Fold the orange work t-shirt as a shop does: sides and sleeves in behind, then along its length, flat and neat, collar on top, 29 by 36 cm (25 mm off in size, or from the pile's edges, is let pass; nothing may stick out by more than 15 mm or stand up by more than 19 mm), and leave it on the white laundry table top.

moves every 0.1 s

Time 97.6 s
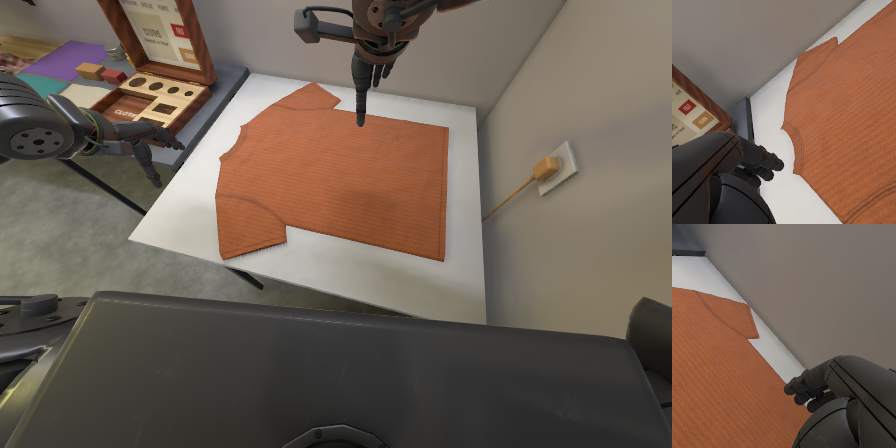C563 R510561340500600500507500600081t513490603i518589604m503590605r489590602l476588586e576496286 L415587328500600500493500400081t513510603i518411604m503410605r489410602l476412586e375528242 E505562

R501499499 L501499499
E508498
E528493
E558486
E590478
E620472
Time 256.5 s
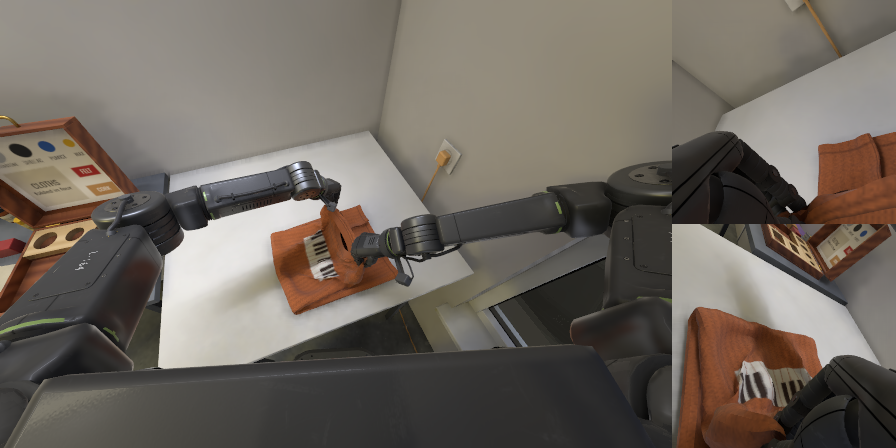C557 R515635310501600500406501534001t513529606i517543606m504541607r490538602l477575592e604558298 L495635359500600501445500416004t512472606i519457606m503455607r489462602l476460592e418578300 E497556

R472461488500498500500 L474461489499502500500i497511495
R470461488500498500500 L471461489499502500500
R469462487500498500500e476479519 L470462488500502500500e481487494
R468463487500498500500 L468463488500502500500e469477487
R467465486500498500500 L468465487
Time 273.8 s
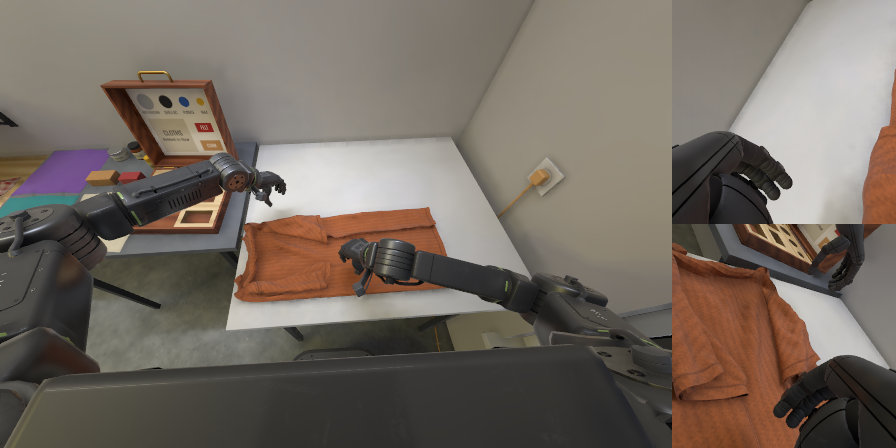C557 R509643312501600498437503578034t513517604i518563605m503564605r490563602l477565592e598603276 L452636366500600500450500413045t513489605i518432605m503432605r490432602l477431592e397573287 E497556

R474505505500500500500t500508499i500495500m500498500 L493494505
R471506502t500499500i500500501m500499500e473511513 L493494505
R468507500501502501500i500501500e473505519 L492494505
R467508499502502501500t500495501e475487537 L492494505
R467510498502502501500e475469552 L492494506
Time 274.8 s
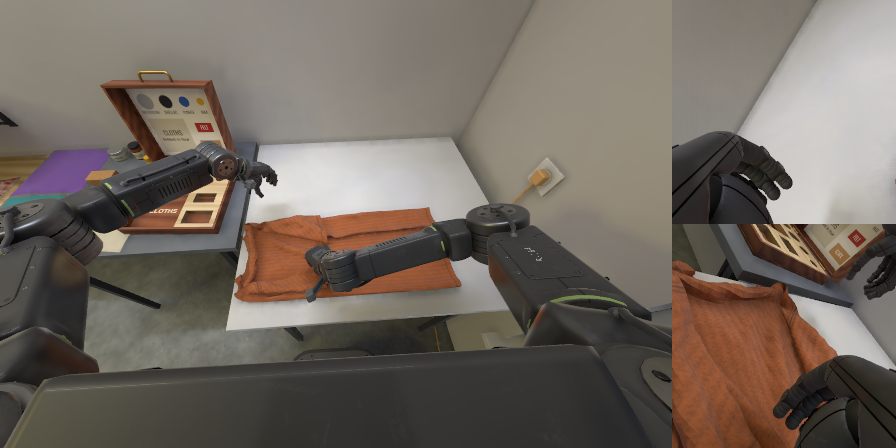C557 R486653312500600500441500580034t513516605i518563605m503562605r490563602l477565592e574589304 L445632371500600500451500413045t513489605i518432605m503432605r490432602l477431592e397571288 E497556

R488519498e465471524 L495495504
R490518498e465471521 L495495503
R493516498e466473517 L496496502
R497510499e477480511 L498497501
hold
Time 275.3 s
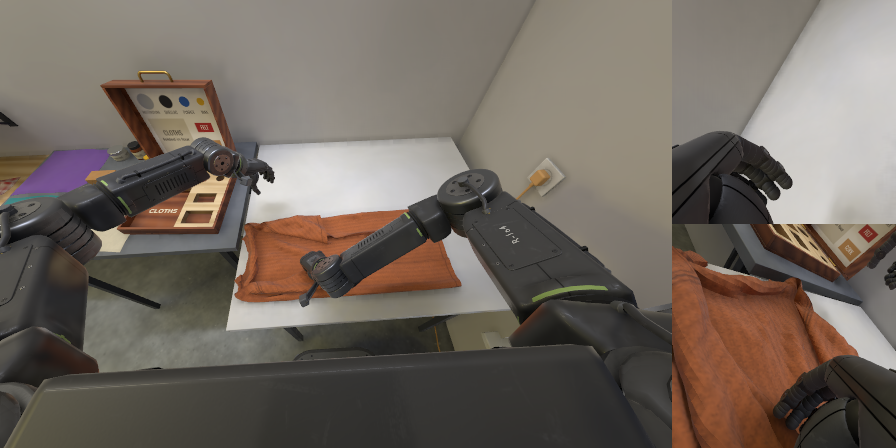C557 R482659311500600500440500580034t513516605i518563605m503562605r490563602l477565592e560578313 L443631372500600500451500413045t513489605i518432605m503432605r490432602l477431592e397570288 E497556

hold
hold
hold
hold
R500500499t500505500i500495500m500495500r500494500l500496500e496496502
R501501499e493493503
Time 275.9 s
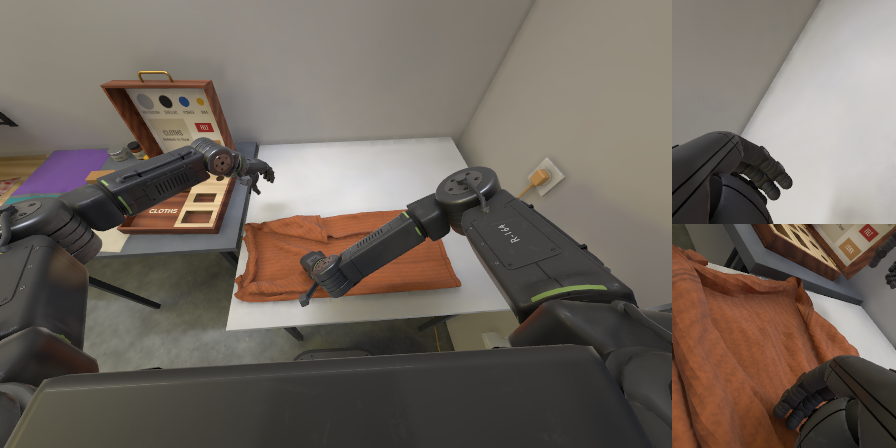C557 R482660312500600500440500580032t513517605i518562605m503562605r490562602l477564592e558577313 L443631372500600500451500413045t513489605i518432605m503432605r490432602l477431592e397570288 E497556

R501501499t500505500i500495500m500495500r500494500l500496500e493493503
R501501499t500505500i500494500m500495500r500494500l500495500
Rt500505500i500495500m500495500r500494500l500495500
Rt500505500i500494500m500495500r500494500l500495500
Rt500505500i500494500m500495500r500494500l500495500
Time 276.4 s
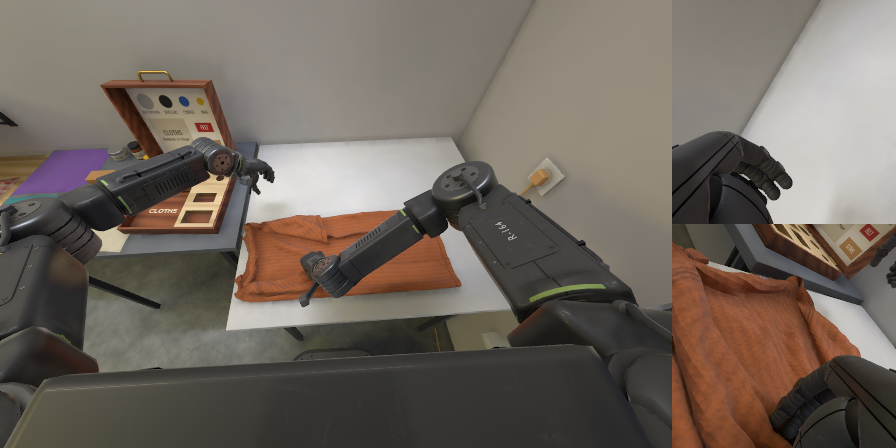C557 R482660312500600500440500580016t513524605i518553606m503553605r490552603l477556592e557575314 L443630372500600500451500413045t513489605i518432605m503432605r490432602l477431592e397570288 E497556

Rt500505500i500494500m500495500r500494500l500494500
Rt500505500i500494500m500495500r500494500l500494500
Rt500506500i500494500m500495500r500494499l500494500
Rt500506500i500494500m500495500r500494499l500494500
Rt500506500i500493499m500495500r500494500l500494500
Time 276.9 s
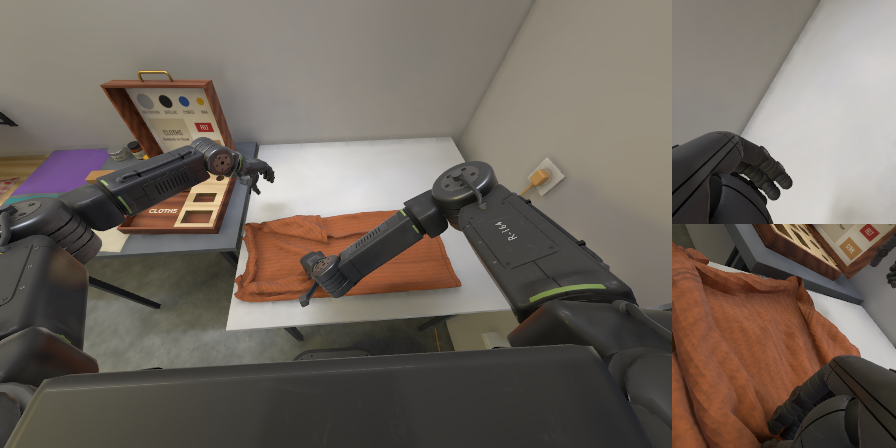C557 R482660312500600500440500580002t513531605i518545606m503546606r490543602l476547592e557575314 L443630372500600500451500413045t513489605i518432605m503432605r490432602l477431592e397570288 E497556

Rt499507500i500493498m500494500l501494500
Rt499509499m500494500r500497500l501494500
Rt500507498i499496499m500497499
Rt501515496i499492497m501495498
Rt502521493i498489495m501493496
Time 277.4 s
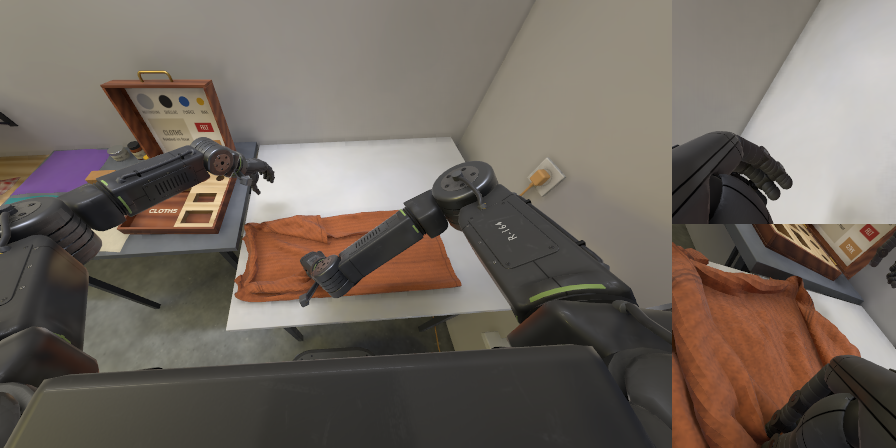C557 R482660312500600500440500580000t512531606i518543606m503543607r490538602l477540592e557575314 L443630372500600500451500413045t513489605i518432605m503432605r490432602l477431592e397570288 E497556

Rt502525492i498488495
hold
hold
R501495500m501492496e503499500
R500490501500499500500e506498500
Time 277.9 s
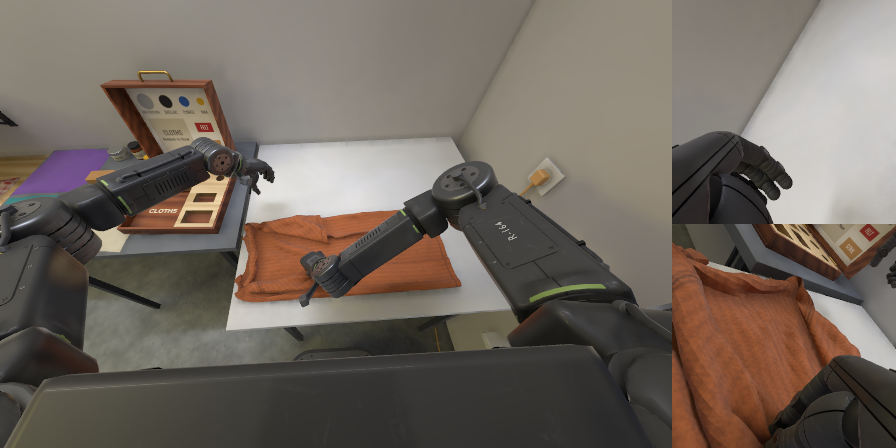C557 R482660312500600500440500580000t511533606i516544606m503543607r490538602l477540592e557575314 L443630372500600500451500413045t513489605i518432605m503432605r490432602l477431592e397570288 E497556

R499485502500497500500e509497500
R497483503500496500500e507495501
R496482505500495500500
R494483507500495500500
R492484510500493500500e501489503
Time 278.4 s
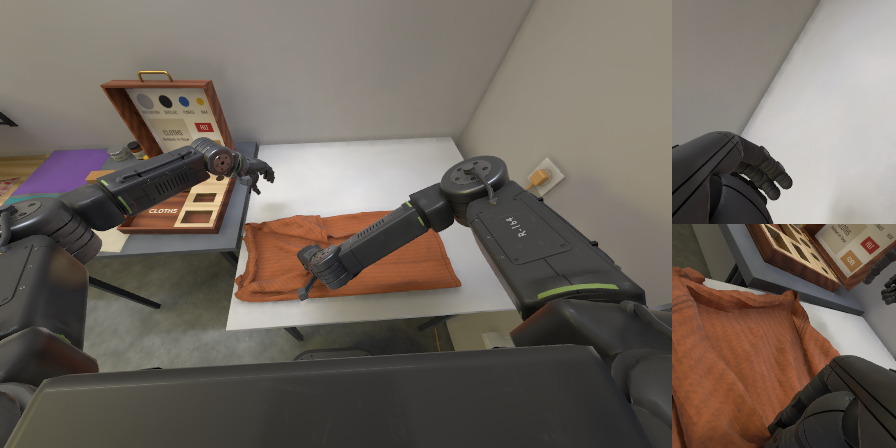C557 R480653314500600500436500577000t511533606i515544606m503543607r490538602l477540592e559572315 L443631372500600500451500413045t513489605i518432605m503432605r490432602l477431592e397570288 E497556

R490486512500492500500e502495501
R489489513500492500500
R488490513500493501500
R489493513500494501500
R490494511500495501500e496497501
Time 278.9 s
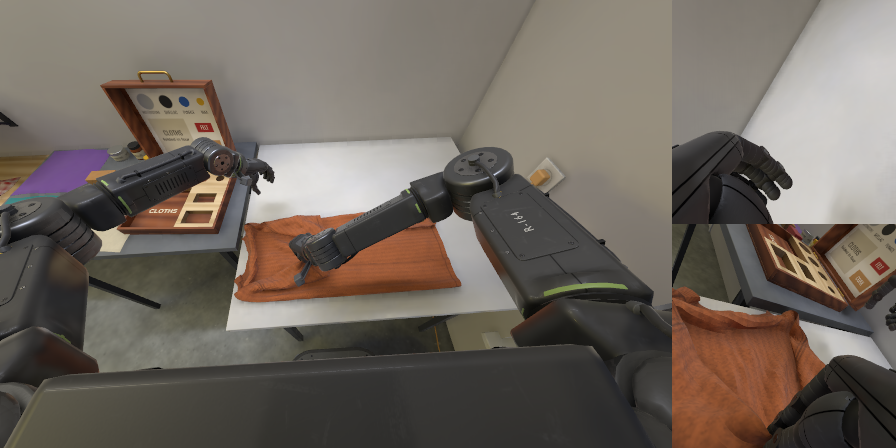C557 R475648319500600500428500570000t511533606i515544606m503543607r490538602l477540592e558569315 L443631372500600500451500413045t513489605i518432605m503432605r490432602l477431592e397570288 E497556

R493497507501496500500e498501500
hold
hold
hold
hold
R497500504500499500500e499504499
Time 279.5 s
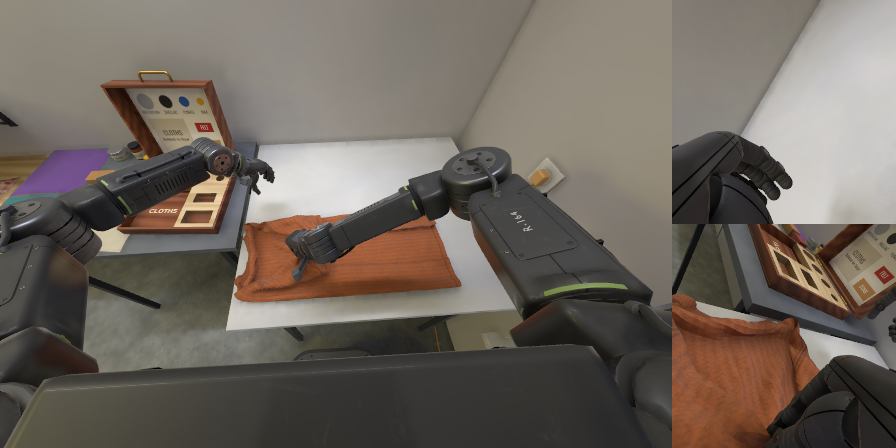C557 R473648321500600500426500567000t511533606i515544606m503543607r490538602l477540592e558569315 L443631372500600500451500413045t513489605i518432605m503432605r490432602l477431592e397570288 E497556

R493500509499498500500e496506499
R488500514499496500500e492503500
R485501517499495499500e486499501
R483502519499494499500
R481503520499493499500
